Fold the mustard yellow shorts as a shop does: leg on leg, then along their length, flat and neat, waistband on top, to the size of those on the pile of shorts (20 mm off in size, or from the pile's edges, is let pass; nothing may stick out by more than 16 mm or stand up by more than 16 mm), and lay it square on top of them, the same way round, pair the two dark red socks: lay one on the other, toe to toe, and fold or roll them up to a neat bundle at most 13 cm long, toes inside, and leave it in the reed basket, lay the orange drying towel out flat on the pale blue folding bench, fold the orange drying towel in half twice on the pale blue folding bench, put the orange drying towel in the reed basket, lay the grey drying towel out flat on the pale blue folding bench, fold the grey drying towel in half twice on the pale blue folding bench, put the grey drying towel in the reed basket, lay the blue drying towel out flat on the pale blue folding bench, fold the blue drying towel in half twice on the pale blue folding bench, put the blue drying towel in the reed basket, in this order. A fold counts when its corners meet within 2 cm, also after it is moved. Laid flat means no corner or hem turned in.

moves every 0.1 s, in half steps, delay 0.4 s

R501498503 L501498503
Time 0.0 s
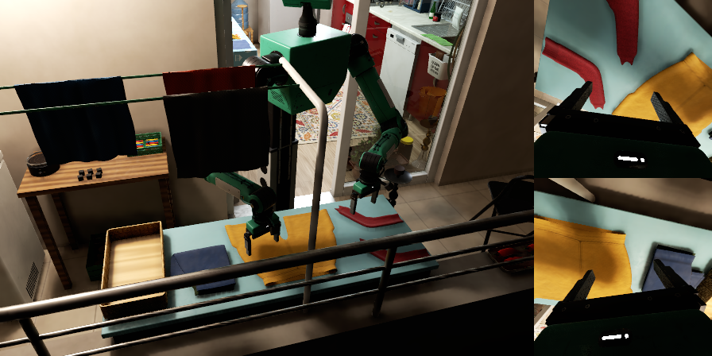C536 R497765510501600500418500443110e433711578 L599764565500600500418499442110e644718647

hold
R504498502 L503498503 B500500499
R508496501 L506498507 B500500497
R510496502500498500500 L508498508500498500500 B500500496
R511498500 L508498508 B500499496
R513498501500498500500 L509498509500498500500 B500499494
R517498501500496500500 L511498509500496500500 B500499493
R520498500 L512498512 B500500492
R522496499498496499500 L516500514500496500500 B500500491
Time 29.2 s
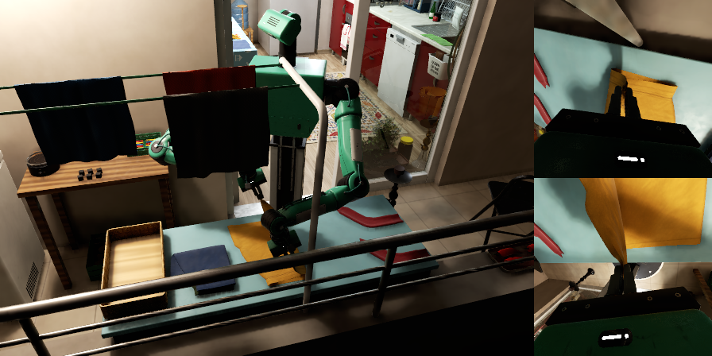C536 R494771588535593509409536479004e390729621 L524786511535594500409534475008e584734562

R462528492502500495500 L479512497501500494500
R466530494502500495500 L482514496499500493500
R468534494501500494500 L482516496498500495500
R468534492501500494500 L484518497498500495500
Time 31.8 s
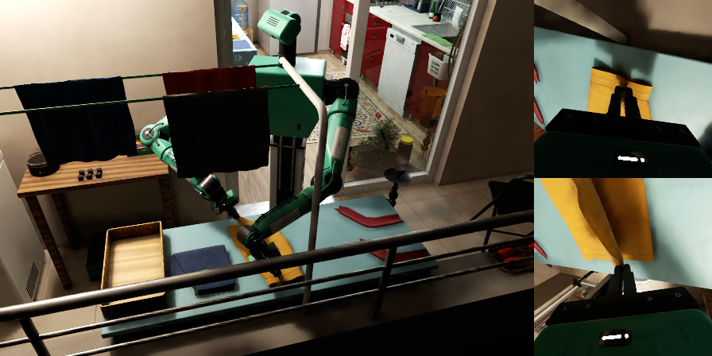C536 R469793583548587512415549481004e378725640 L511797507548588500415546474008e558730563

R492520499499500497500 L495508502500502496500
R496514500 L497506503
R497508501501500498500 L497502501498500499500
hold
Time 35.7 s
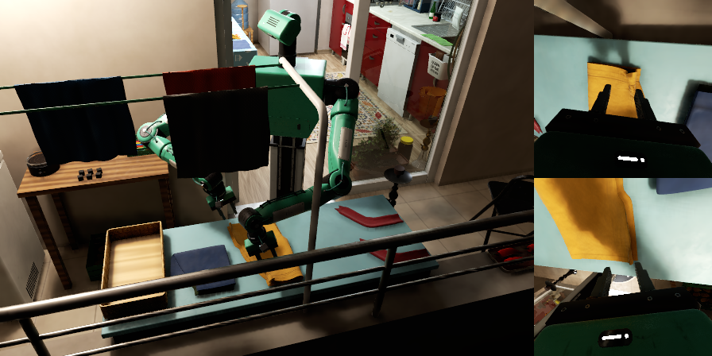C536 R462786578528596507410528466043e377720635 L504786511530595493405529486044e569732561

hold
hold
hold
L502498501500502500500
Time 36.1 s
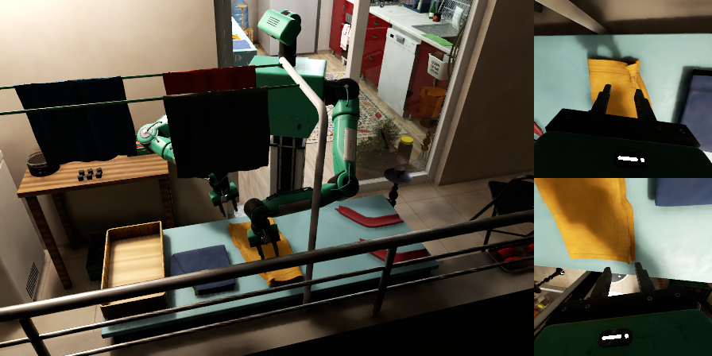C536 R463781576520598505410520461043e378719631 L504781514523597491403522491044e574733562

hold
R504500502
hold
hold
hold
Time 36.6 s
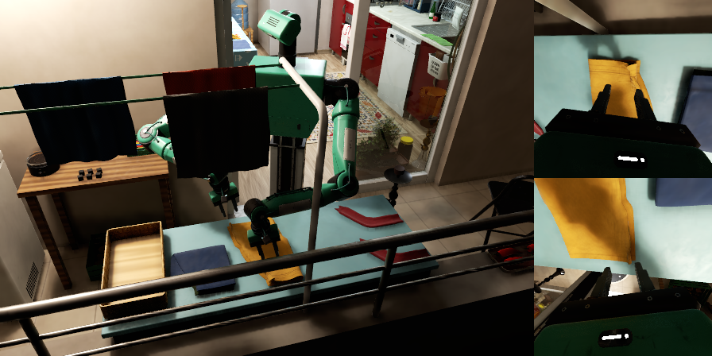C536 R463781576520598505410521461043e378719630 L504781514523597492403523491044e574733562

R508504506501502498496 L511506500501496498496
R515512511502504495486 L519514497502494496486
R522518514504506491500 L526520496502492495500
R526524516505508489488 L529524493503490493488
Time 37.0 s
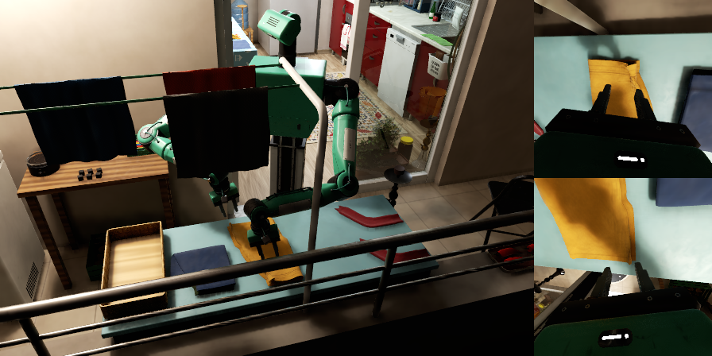C536 R463782576520598505410521461043e378720630 L504781514523597492403523492044e574733562

R526528516506510487500 L532528492502488490500
R526528516506512487489 L529528493502488490488
R521528516506512485500 L525528493505488489500
R516530514509512484495 L521530492505486489495
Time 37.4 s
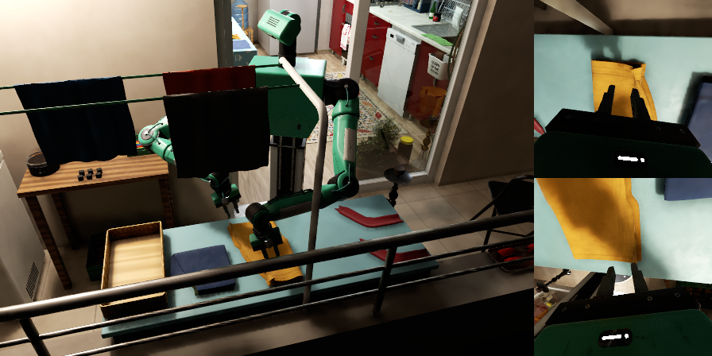C536 R467785578526596507410526465020e379721631 L508785513527596494404526487020e575734562

R509534510508510488500 L513532490505490494500
R503536508 L506534492505494498500
R499536506 L501532494508498501500
R494532504498500504500 L496530494508500506500
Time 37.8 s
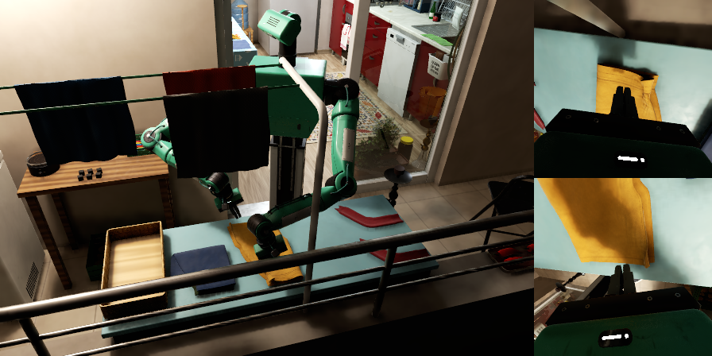C536 R472792582536593509411537475000e380726635 L513792511535594501409535479000e573734563

R485520500497500512500 L484518493503500512500
R476508496493500521500e499490487 L473506492497500521500
R472500494493500525500 L468500492494500524500
R471498491493500525500 L470500493494500524500
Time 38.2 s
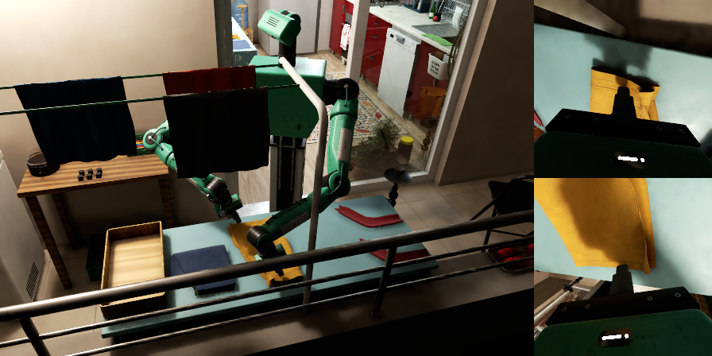C536 R472800583540591510412541478000e381729638 L514800509536593507410537477000e567733563

R476500494493500525500 L476502496495500522500
R482502496493500525500 L484502497493500521500
R488502497493500525500 L487502499493500521500
R490500498494500524500 L490502498495500522500
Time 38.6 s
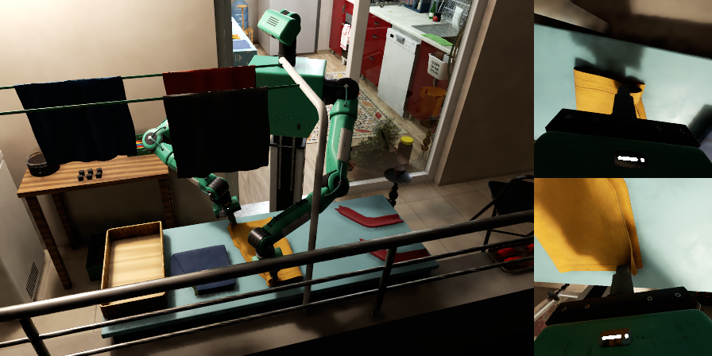C536 R466802582526596506406526477000e381727636 L508802507522597506406523477000e565734564

R494500499496500518500 L494500499497500516500
R497500501497500512500 L497500503498500510500e512502499
hold
hold
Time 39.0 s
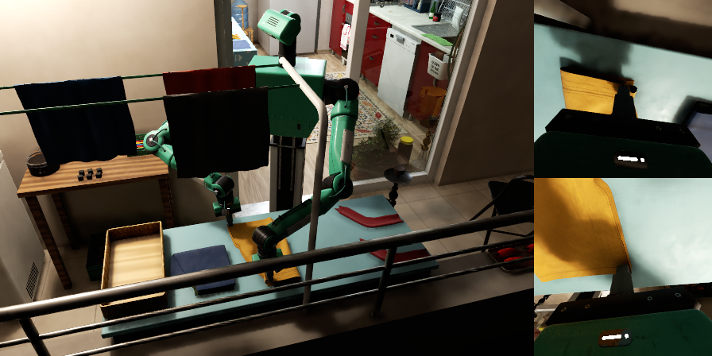C536 R462803580507600501403507476000e383728633 L503802506507600502403507476000e570737566

hold
L502500501
R502502501 L502502501
R502504501 L502502501
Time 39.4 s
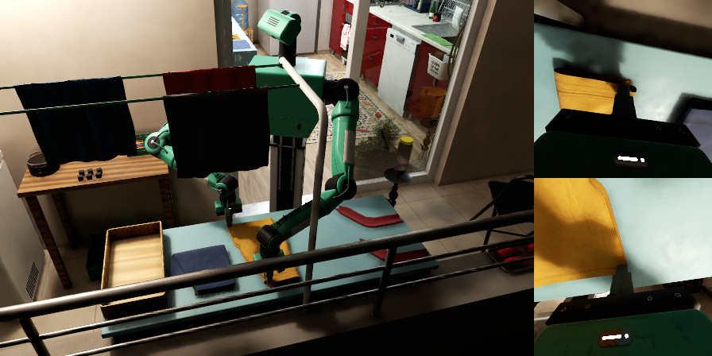C536 R461803580500600499403500476000e384729631 L502803506500600500403500476000e574738566

L502504501
R501502503 L501504503
R501504503 L501504503
L502504501
R502502501
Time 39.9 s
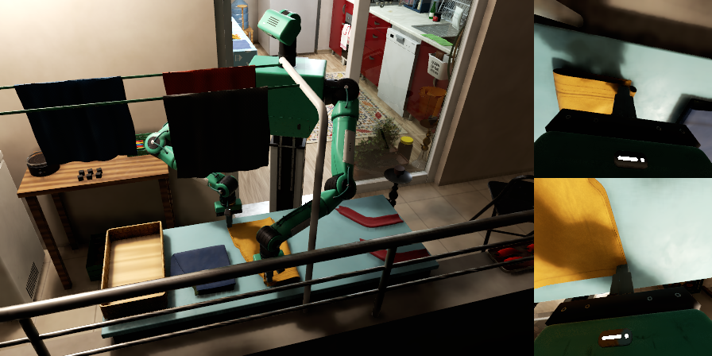C536 R461804580500600499403500476000e384729631 L502804506500600500403500476000e573738566

R502502501
hold
R502500501
hold
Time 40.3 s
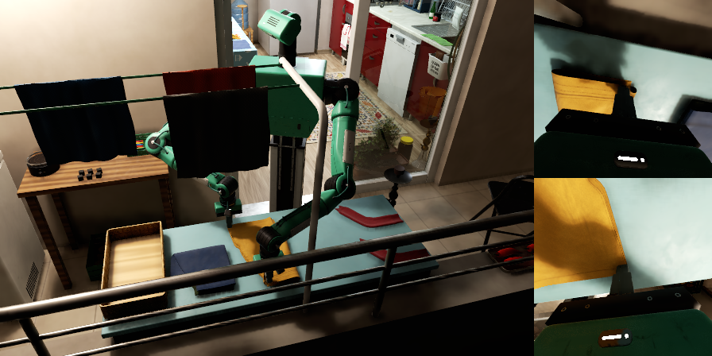C536 R461804580500600499403500476000e384730631 L502804506500600500403500476000e573739566

hold
R502484501 L503490503499502502500
R502470501 L503476503
R500454500 L501460503
R499444497502500501515 L500446504500502500515
R501444494502492501500 L503444512500510500500
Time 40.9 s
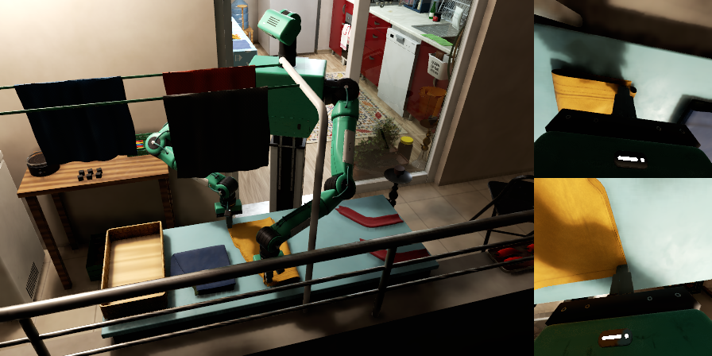C536 R461805580500600499403500476000e385730631 L502804506500600500403500476000e573738566

R503450493500482500528 L508450521500518500526
R506454487500478500500 L512456532500522500500
R505460485500478500512 L513460541500522500512
R504462480500480500500 L515464546500520500500
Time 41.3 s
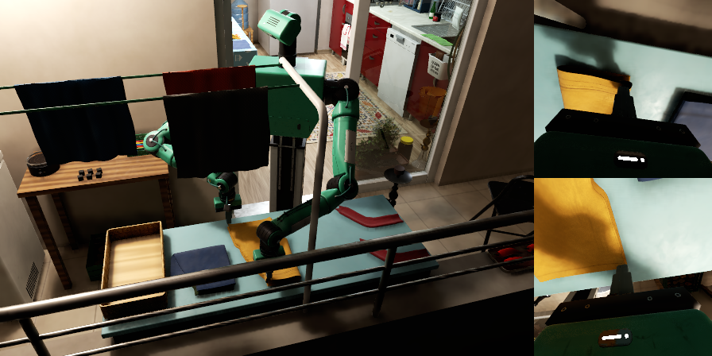C536 R460796580500600500403500476001e383727630 L502796506500600500403500478003e575738565

R504464482500482500504 L515464546502518501503
R504474486500488500500 L511474534502512501500e522496499
R503484493500492500500 L508484521500508500500
L504492511
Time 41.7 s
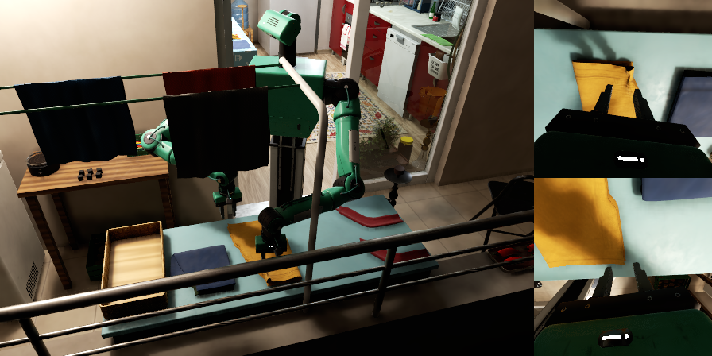C536 R461786577500600500407500462041e382723627 L504787512500600499400500493041e582738565

R502498501 L502496505
hold
hold
L505508494500496500496
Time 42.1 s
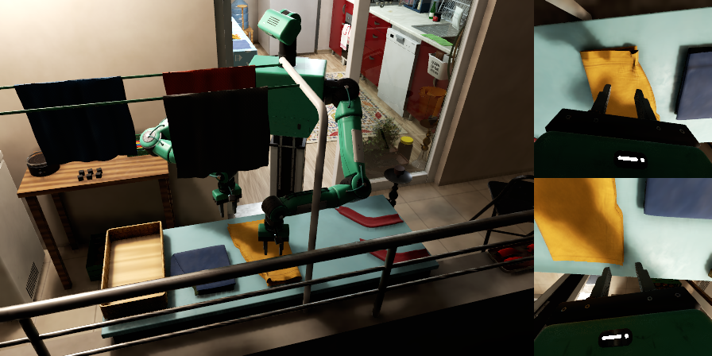C536 R461780574500600500412500453045e382720624 L506781520499600499400499503044e588738565

L508516486500492500486
L513524480500490500500
L516530474500488500489
L516534474500484500500
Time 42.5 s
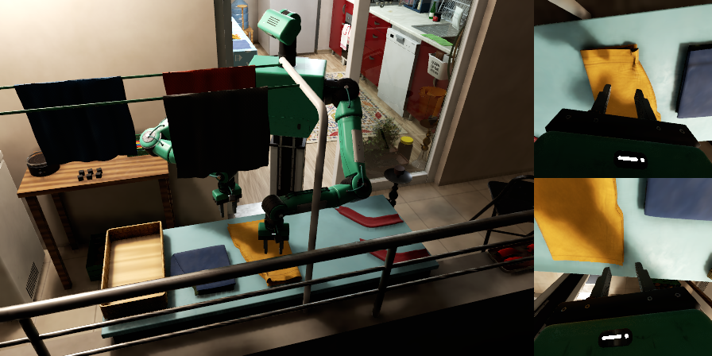C536 R461780574500600500412500453045e382720623 L507782519500600500400500502040e588738565

L513536475500482500490
L512538479500482500500
L510538483500484500500
L506542485500486500500
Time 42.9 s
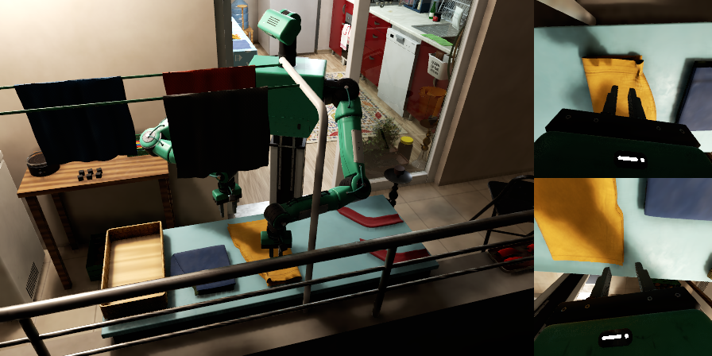C536 R461780573500600500412500453045e382720623 L509787515500600500400500494019e588738566

L505540489500490500500
L502530495498494499500
L503518499498496499500
L502508501
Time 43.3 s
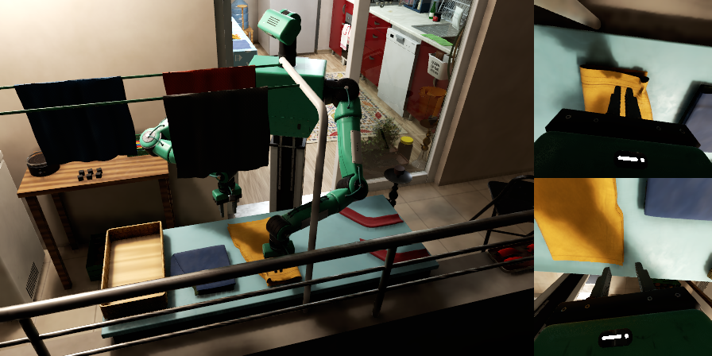C536 R461780574500600500412500453045e382720623 L511796510500600501402500481009e585740567

hold
hold
hold
L503500503
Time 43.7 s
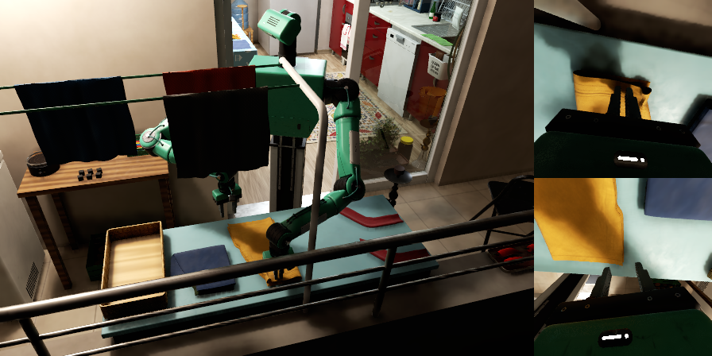C536 R461780574500600500412500453045e382720623 L511803508500600501403501477009e583741568

L503502503
L502504501
L502504501
hold
L501502503
L502504501
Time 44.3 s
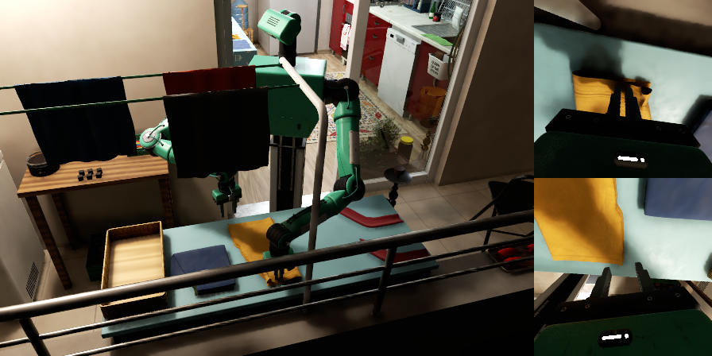C536 R461780574500600500412500453045e382720623 L511803508500600501403501477009e583741568

hold
hold
L503502503499500502526
hold
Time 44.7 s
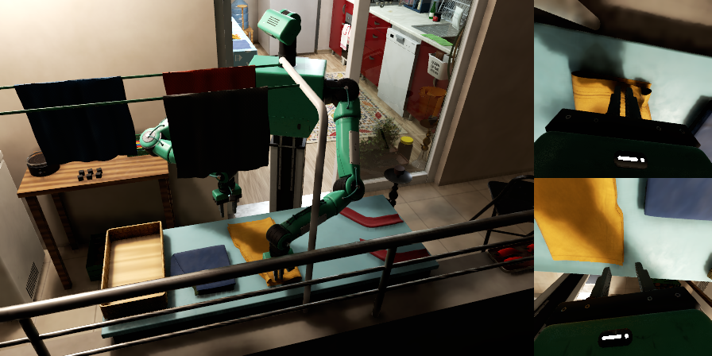C536 R461780574500600500412500453045e382720623 L511804508500600500403501477009e582742568

L502502501500500500500
L502502501
L502502501500500500525
hold
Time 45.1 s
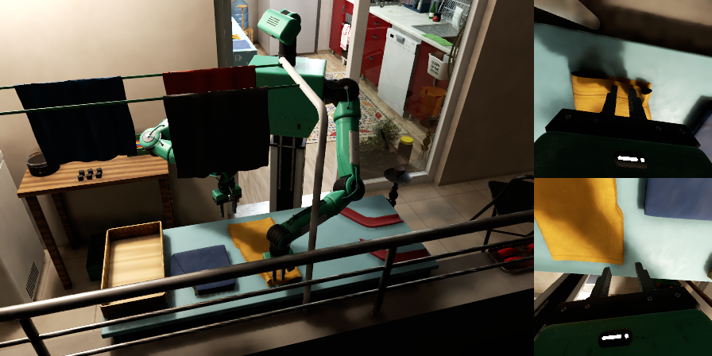C536 R461780574500600500412500453045e382720623 L511804508500600500403500477031e583742569

hold
hold
L501502503500500500526
hold
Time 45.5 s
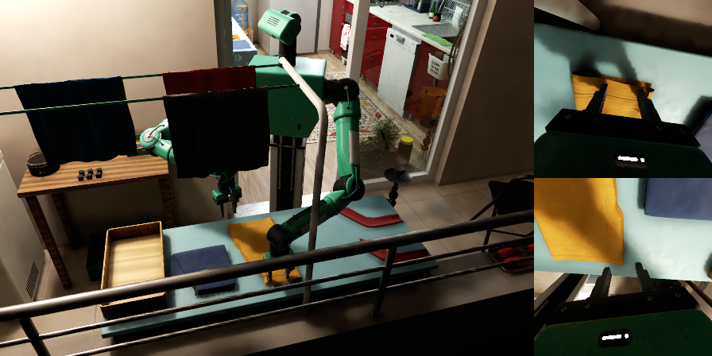C536 R461780574500600500412500453045e382720623 L511804508500600500403500477059e583742569

hold
hold
L501502503500500500524
hold
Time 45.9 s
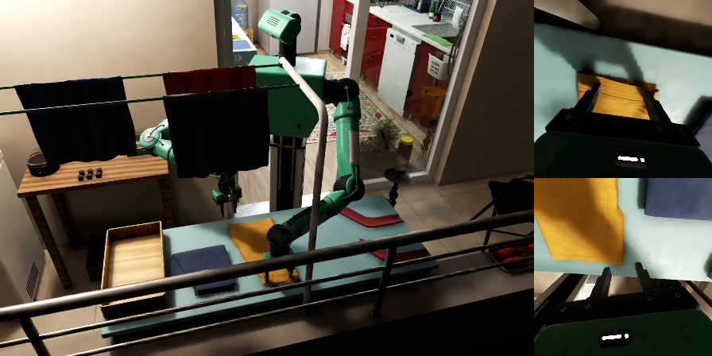C536 R461780574500600500412500453045e382720623 L511804508500600500403500477084e583742569

hold
hold
hold
hold
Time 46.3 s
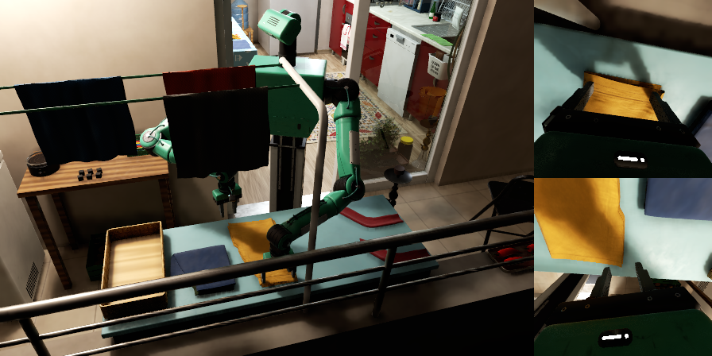C536 R461780574500600500412500453045e382720623 L511804508500600500403500477107e583742569

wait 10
L502496501
L501486503
L499476502500500500497
L498460504500502500500
L499448506500506500490
L502450516500516500500
L499456526500524500489
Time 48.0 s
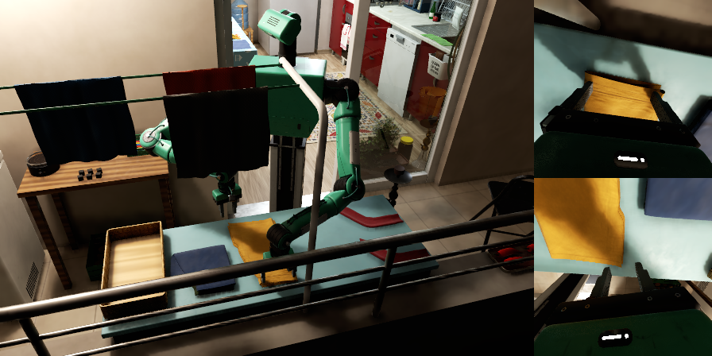C536 R461780573500600500412500453045e382720623 L511802508500600500403500477106e583741568

L498458534500526500500
L498460539500526500496
L499470532500520500500
L501482522500510500500
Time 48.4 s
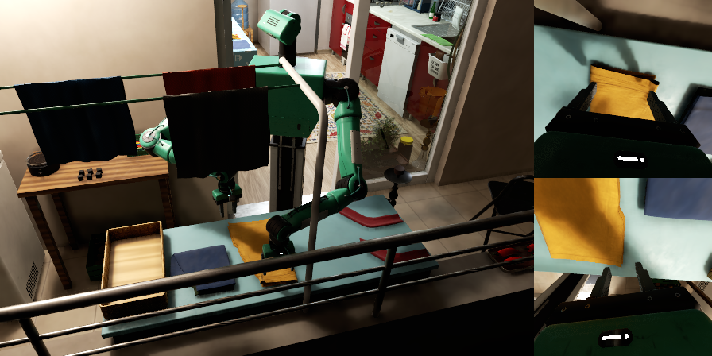C536 R461780574500600500412500453045e382720623 L511794510500600500401500483094e585740567

L501490512
hold
hold
hold
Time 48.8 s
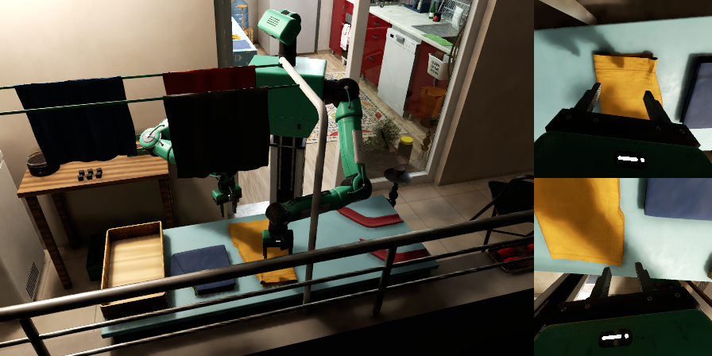C536 R461780574500600500412500453045e382720623 L510786517500600500400500501079e589740567

R502498495500492500500 L505498513500510500500
R506500485500482500503 L510496526500520500494
R510500478500474500500 L515496540502526501500
R510502474500468500505 L516496549502532501496e532500506
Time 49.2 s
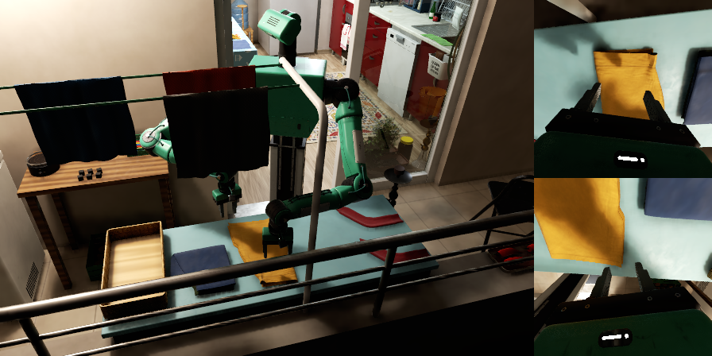C536 R461780573500600500412500453045e382720623 L510785518500600500400500502079e590740567

R510504472500464500500 L517498551500536500500e533498504
R510504472500464500508 L516498549500536500496
R510504474500464500500 L512498547502536501500
R511506474500464500500 L512496542502536501496
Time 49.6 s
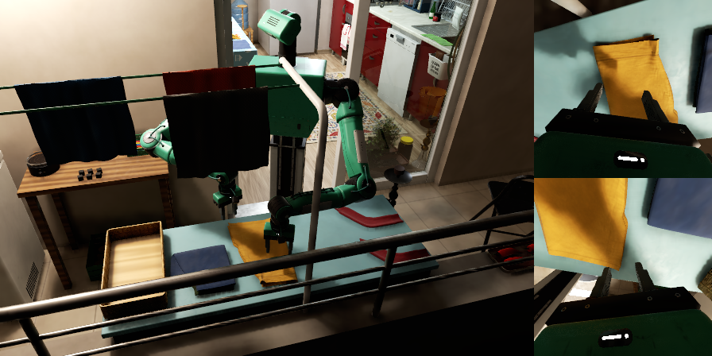C536 R463781569500600500422500437045e384720619 L513784526500600500402500522069e596740568

R509506475498464499500 L508498541500534500500
R510506478498466499503 L505498537500534500500
R510506478500466500500 L503498537500536500500
R512508479500466500500 L501500533502536501497
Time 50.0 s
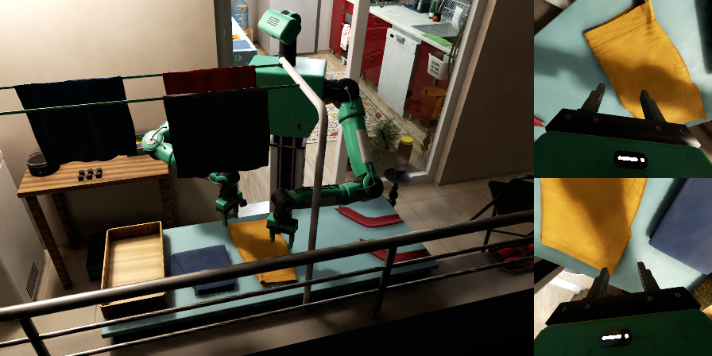C536 R464782563500600501440500420053e386719615 L515784535500600500411500545061e601740569

R513510482500468500500 L499504532502536501500
R514512482500470500500 L499506532500536500500
R516512483500470500500 L497510531500536500500
R516512483500472500500 L499512528500534500500
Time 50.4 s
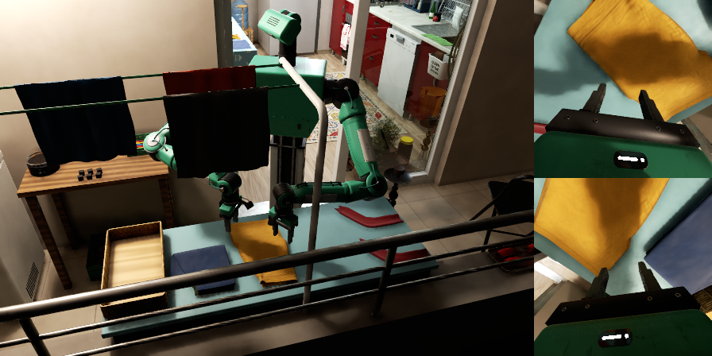C536 R466784558500600500463500407056e389718611 L516784543500600500426500567058e605740570

R518514484498472499500e519496476 L499516528500534500500
R521516487498470499500 L498518525500536500497
R521518487500470500500 L498520523500536500500
R520516489500472500500 L497520521500534500500
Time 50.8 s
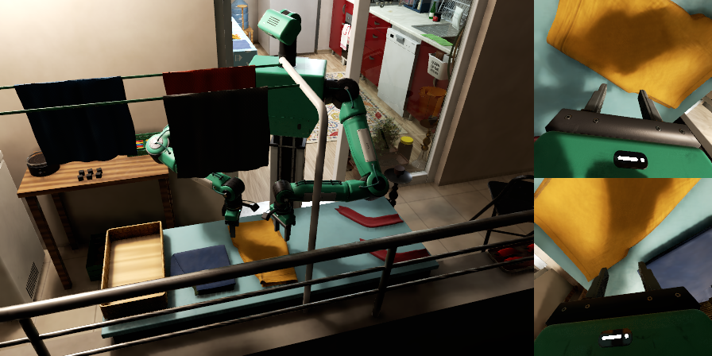C536 R469787553500600501486500401056e393718607 L516786549500600500447500585058e606739570

R514512493500478500500 L498516514500526500500
R510508498500486500500 L498508510500516500500
L499504506
hold
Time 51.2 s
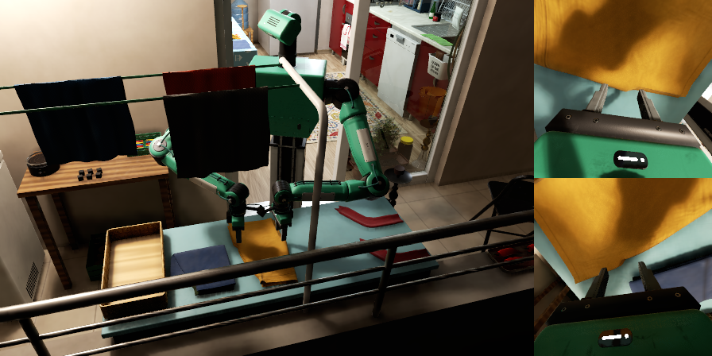C536 R474791550500600500509500400056e397718602 L515791555500600500472500596055e607739570

hold
hold
hold
hold
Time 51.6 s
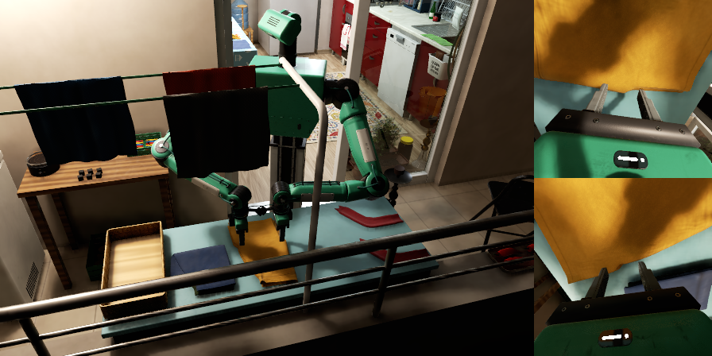C536 R475793549500600500518500402056e399719600 L515793556500600500483500598055e607739570

R499498502
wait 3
R502506501 L499504502
R502514501 L499514502
R502522501 L497522501
R502528501498498499500 L496526500
R503530499 L496528500
